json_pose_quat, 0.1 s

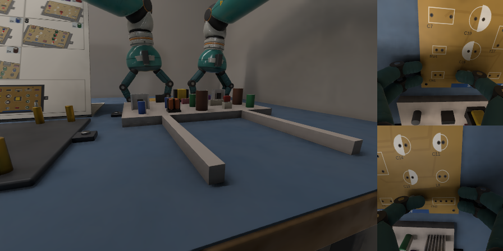R 698 -186 3, -1 8 -100, 13 -99 -8, 46, tips 0 -30 130, 12 33 131, -12 33 131. L 672 -6 3, 1 -7 -100, 15 -99 8, 47, tips 0 31 130, 12 -33 131, -12 -33 131. Base. Head -11 15. Camera 176 -18 68, 95 -19 -26, -19 -98 0
{"right": {"position": [0.698, -0.186, 0.003], "rotation": [0.042, -0.997, -0.066, 0.004], "gripper": 0.046, "thumb": [0.000, -0.030, 0.130], "index": [0.012, 0.033, 0.131], "middle": [-0.012, 0.033, 0.131]}, "left": {"position": [0.672, -0.006, 0.003], "rotation": [0.038, 0.997, 0.074, 0.004], "gripper": 0.047, "thumb": [0.000, 0.031, 0.130], "index": [0.012, -0.033, 0.131], "middle": [-0.012, -0.033, 0.131]}, "base": [0.000, 0.000, 0.000], "head": [-0.196, 0.264]}

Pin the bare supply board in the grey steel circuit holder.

{"right": {"position": [0.697, -0.176, 0.003], "rotation": [0.045, -0.997, -0.068, 0.006], "gripper": 0.034, "index": [0.012, 0.030, 0.131], "middle": [-0.012, 0.030, 0.131]}, "left": {"position": [0.673, -0.016, 0.003], "rotation": [0.042, 0.997, 0.072, 0.003], "gripper": 0.035, "index": [0.012, -0.029, 0.131], "middle": [-0.012, -0.029, 0.131]}, "head": [-0.199, 0.265]}
